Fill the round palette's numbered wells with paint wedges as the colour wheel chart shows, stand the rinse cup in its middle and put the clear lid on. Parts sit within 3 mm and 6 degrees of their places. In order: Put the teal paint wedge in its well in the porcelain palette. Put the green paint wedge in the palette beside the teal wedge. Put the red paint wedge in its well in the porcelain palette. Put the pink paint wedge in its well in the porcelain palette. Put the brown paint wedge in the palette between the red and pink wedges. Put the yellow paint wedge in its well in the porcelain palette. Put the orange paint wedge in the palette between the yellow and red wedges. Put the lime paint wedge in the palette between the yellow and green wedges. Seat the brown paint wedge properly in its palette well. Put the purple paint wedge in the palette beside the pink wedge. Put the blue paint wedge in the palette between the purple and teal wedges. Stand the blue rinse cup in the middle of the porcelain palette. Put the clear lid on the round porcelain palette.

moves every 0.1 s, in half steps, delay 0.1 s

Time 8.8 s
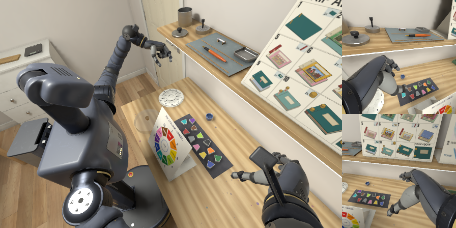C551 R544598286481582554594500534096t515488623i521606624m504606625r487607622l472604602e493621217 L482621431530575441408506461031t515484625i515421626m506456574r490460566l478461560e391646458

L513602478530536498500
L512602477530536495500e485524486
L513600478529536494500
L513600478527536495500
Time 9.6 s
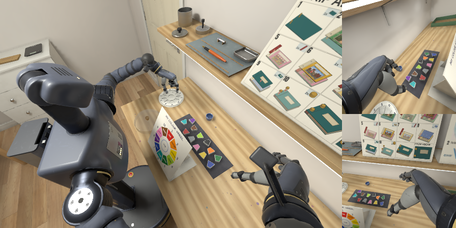C551 R544598286481582554594500534096t515488623i521606624m504606625r487607622l472604602e493621217 L487663424510594466402515515031t515484625i515421626m506456574r490460566l478461560e387654454

L516592481528532492500
L518588482529532491500
L518584482529534491500
L518580482528534489500
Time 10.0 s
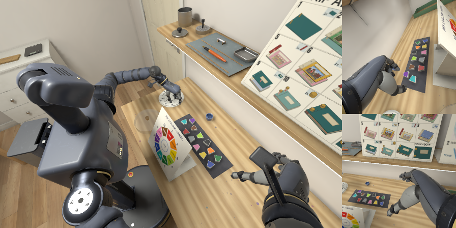C551 R544598286481582554594500534096t515488623i521606624m504606625r487607622l472604602e493621217 L491683420508598484411514542031t515484625i515421626m506456574r490460566l478461560e390654455

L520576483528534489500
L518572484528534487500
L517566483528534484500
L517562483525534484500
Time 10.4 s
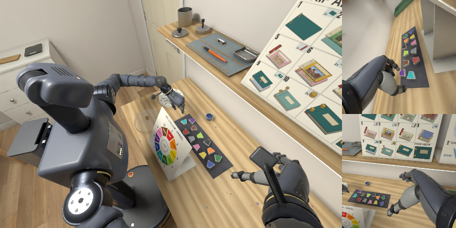C551 R544598286481582554594500534096t515488623i521606624m504606625r487607622l472604602e493621217 L496702417516599505428508569031t515484625i515421626m506456574r490460566l478461560e397660454

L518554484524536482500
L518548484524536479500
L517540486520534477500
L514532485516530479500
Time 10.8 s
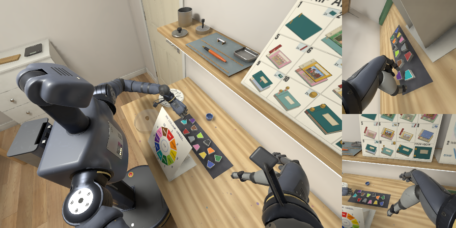C551 R544598286481582554594500534096t515488623i521606624m504606625r487607622l472604602e493621217 L500712414530594516447503585031t515484625i515421626m506456574r490460566l478461560e400665451

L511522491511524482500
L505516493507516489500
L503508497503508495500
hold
